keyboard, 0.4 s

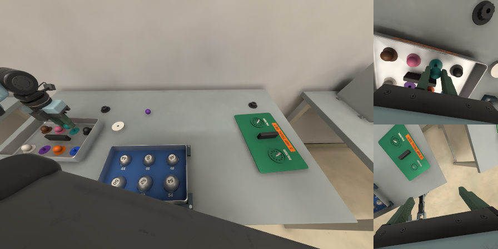R 461 138 105, 0 100 0, 97 0 -25, 110. L -510 415 333, 0 100 0, 100 0 -1, 26. Base. Camera 1288, 0 78 63, 100 0 0

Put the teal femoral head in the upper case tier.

L> f23 w1 x26
